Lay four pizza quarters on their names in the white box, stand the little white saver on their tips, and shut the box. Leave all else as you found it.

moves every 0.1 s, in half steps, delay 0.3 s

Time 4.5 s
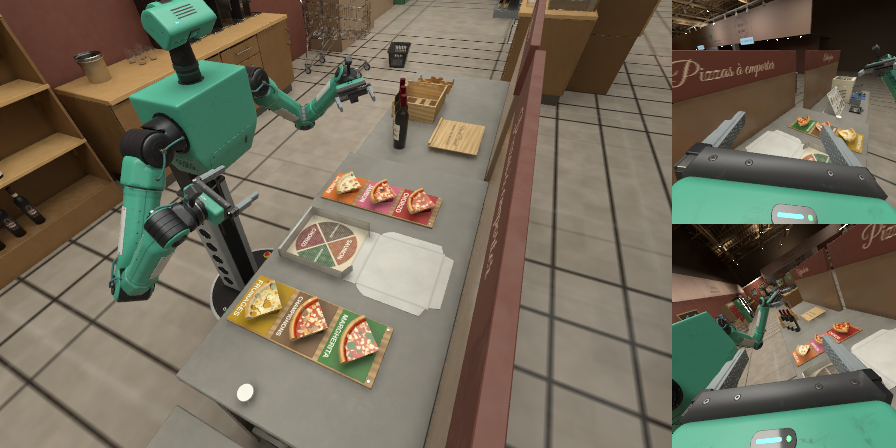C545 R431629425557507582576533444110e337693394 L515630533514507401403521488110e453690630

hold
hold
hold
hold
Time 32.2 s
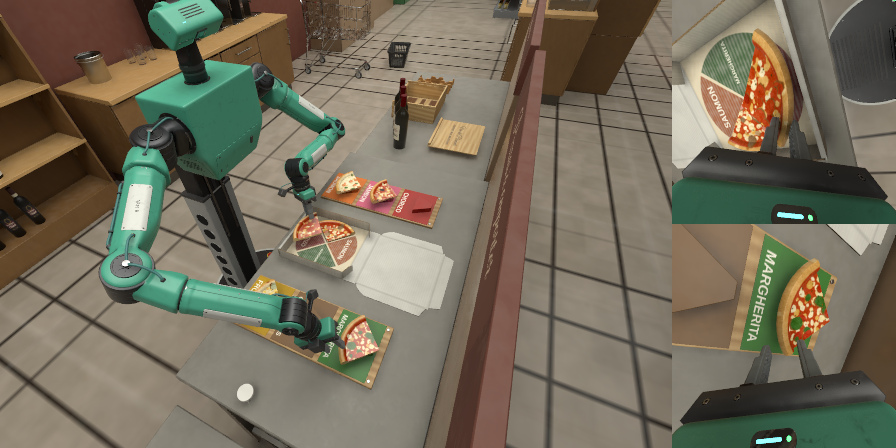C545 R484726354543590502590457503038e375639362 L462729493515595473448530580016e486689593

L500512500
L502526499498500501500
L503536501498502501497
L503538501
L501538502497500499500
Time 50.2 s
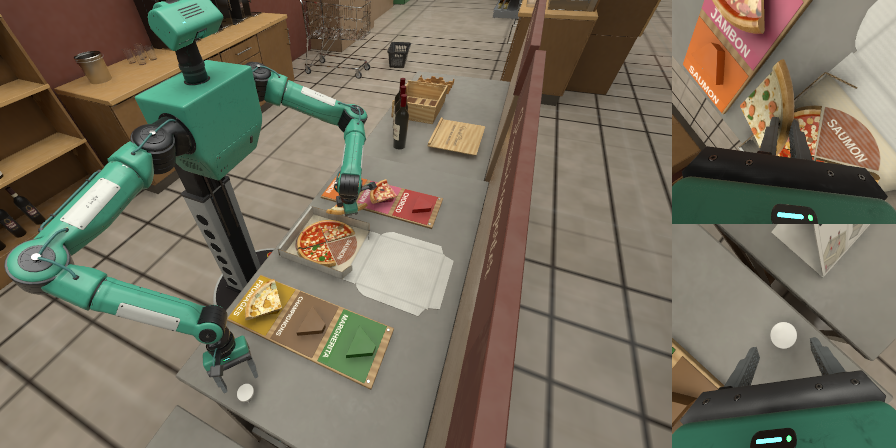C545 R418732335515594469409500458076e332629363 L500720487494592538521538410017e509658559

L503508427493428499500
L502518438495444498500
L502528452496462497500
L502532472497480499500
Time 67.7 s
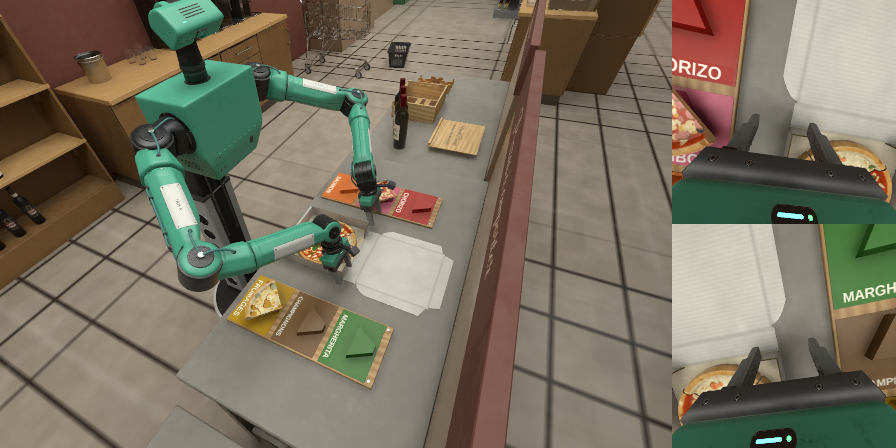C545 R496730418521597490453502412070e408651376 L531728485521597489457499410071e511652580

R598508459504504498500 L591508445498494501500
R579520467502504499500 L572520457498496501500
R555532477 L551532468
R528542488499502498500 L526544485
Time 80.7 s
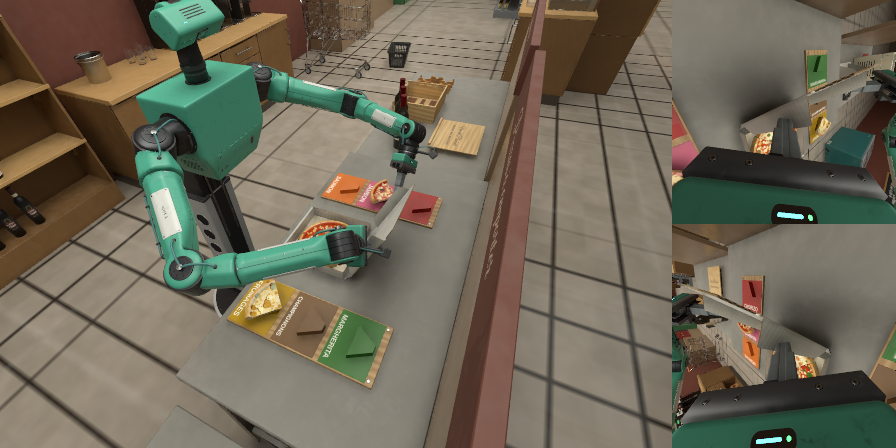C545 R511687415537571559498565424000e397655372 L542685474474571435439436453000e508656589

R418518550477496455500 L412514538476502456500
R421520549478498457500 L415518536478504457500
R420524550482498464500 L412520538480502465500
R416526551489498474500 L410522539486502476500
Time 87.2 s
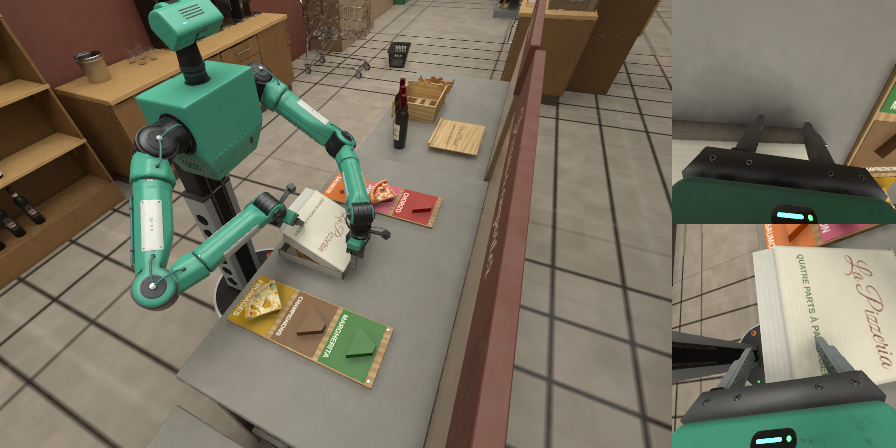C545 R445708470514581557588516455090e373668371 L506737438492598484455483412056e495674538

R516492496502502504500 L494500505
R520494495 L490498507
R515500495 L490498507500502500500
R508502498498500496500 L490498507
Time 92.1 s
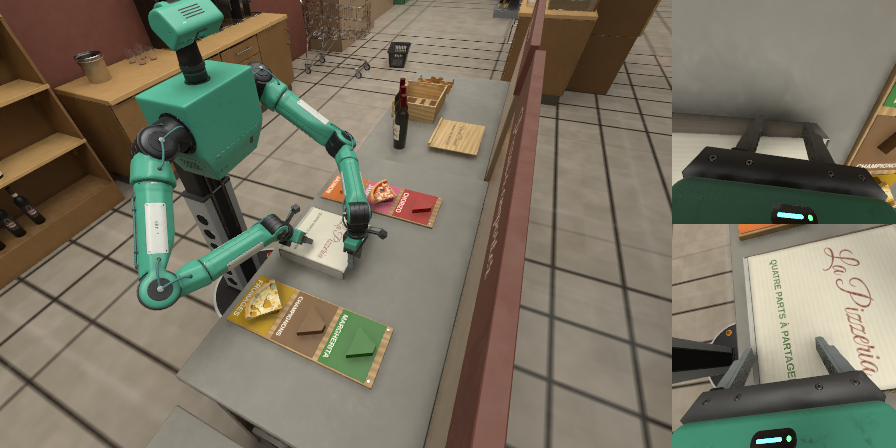C545 R451732467524582552589503454091e370675376 L504737439492598485455483413056e495674539

hold
hold
hold
R495494503 L506488499
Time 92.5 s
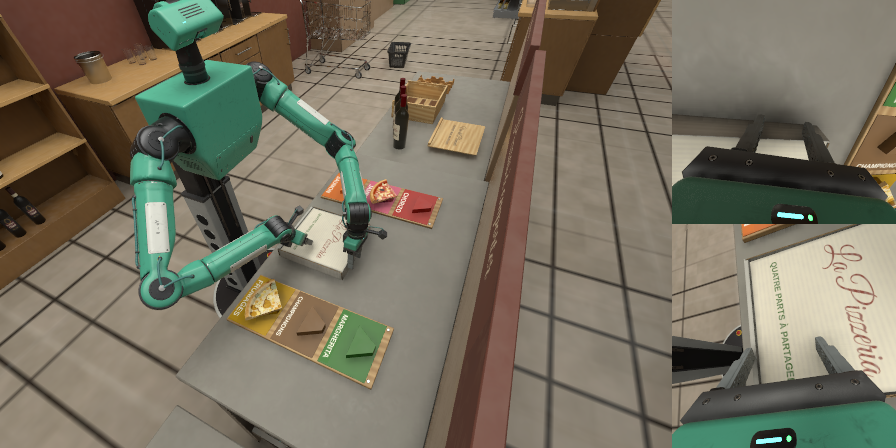C545 R451732467519581555588510454090e372674375 L503737439492598485455483413056e495674539

R492480497499500503500 L513476495
R490458485 L514450497
R489444474499502503500 L513430504499500498503
R494444461496518506500 L521426532497500495500
R495452451495534512500 L532434564495500491505
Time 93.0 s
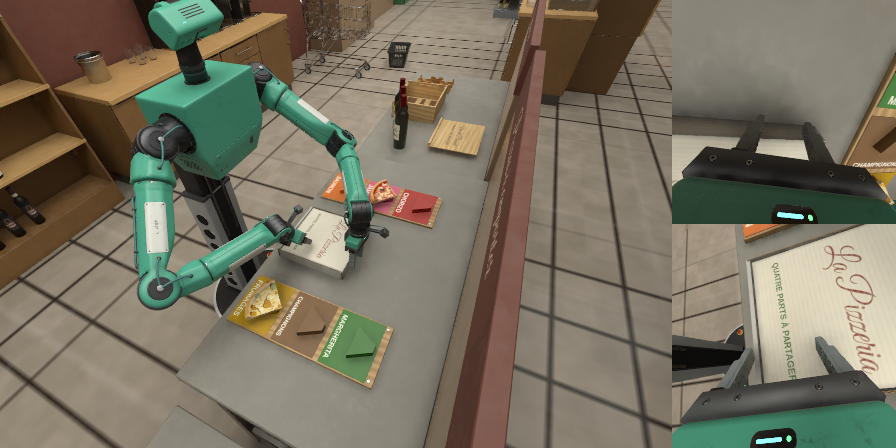C545 R450729466519581555588511454090e371674375 L505734438492598485455483413056e495673538

R498456443494544514500 L547446597495500485500
R498458438492546515500 L551456615493500481504
R498458434492546515500 L555460622493500481500
R497460432492544515500e476458479 L556460624493500481505
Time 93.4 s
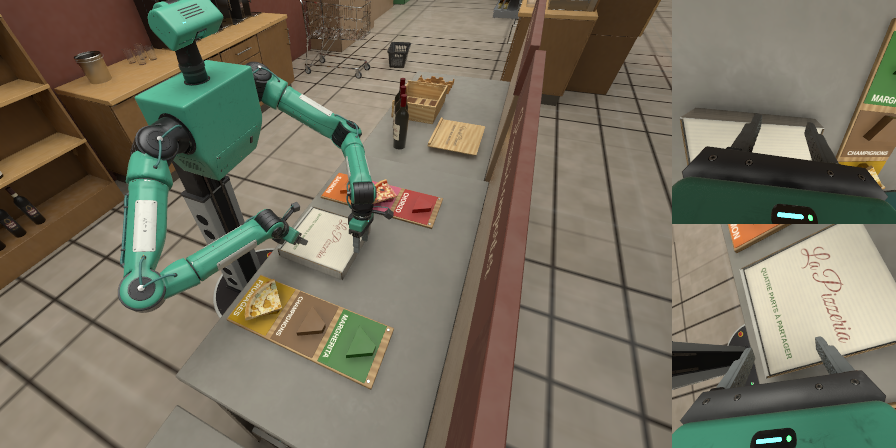C545 R449718456522584549578515440090e367666370 L511719447497598482454483413064e501668546

R497462432493544513500 L553462623494500483500
R497462437493542513500 L554464621494500483503
R496470453494532510500 L548466608494500483500
R497480472496520506500 L539470590494502488500
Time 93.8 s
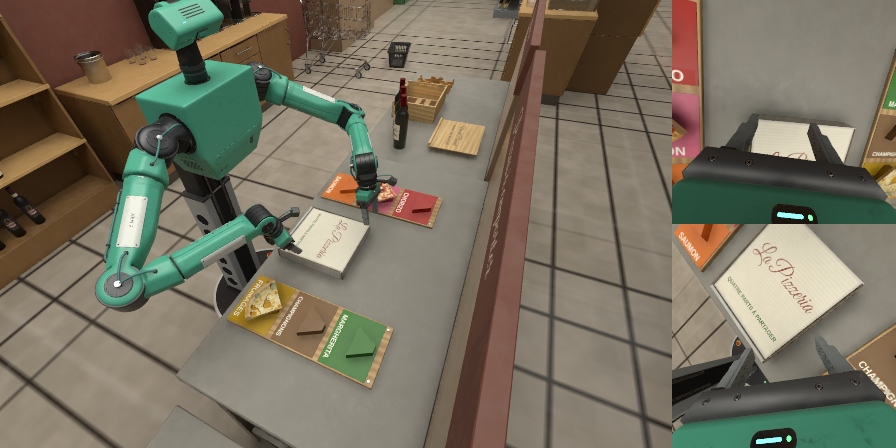C545 R449710442527589536552518416090e360658366 L523710472512597477451485414073e507664574

R498492487497510504500 L527478562495500491500
L516486537499500494500
L506494517
hold
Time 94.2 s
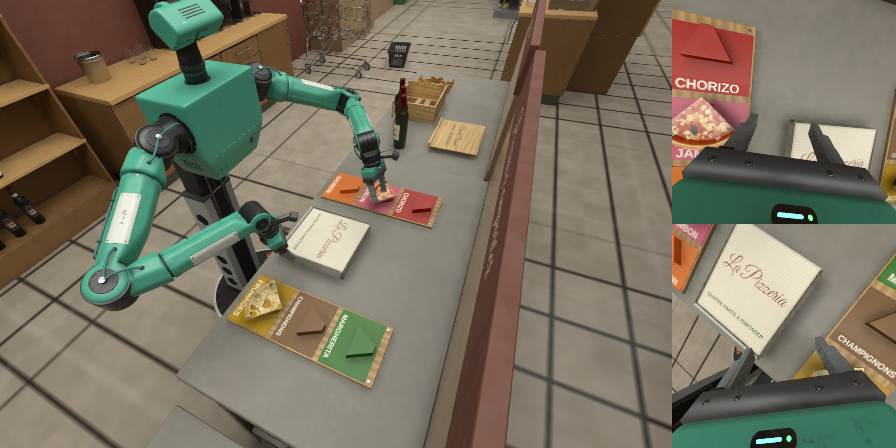C545 R448704433528592527532517407090e357653364 L532703494522594472450486415076e505658599

R498498501
hold
hold
hold
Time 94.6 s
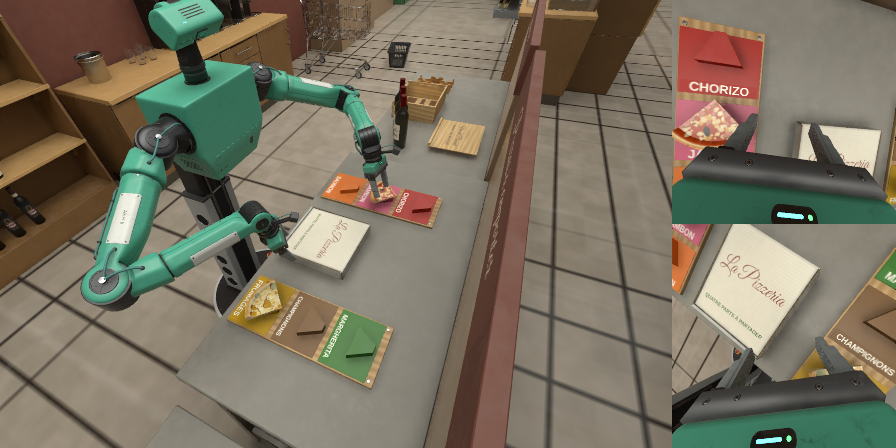C545 R448704432528592526531517407090e357653364 L534703497524593472449487415076e504657603

L498500501
R497500499 L497500499
hold
R498498501
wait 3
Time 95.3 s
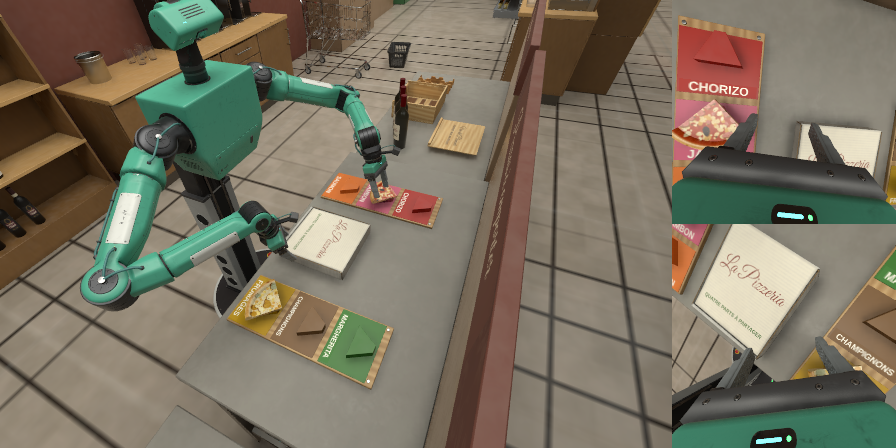C545 R448705432528592526531517407090e357652364 L534703497524593472449487415076e504657603

hold
hold
hold
hold
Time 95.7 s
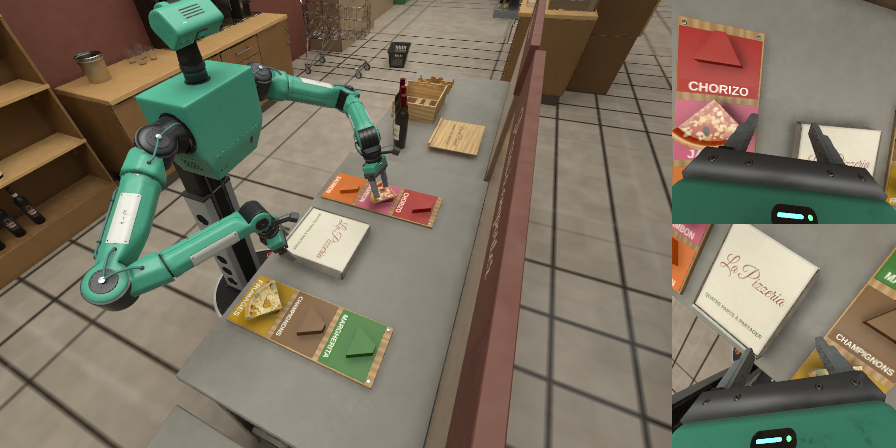C545 R448704432528592526531517407090e357652364 L534703497524593472449487415076e504657603

hold
hold
hold
hold
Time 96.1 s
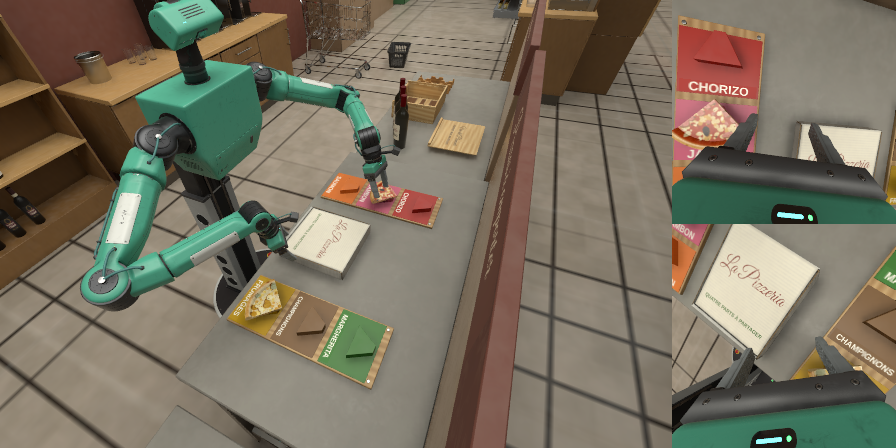C545 R448704432528592526531517407090e357652364 L534703497524593472449487415076e504657603

done
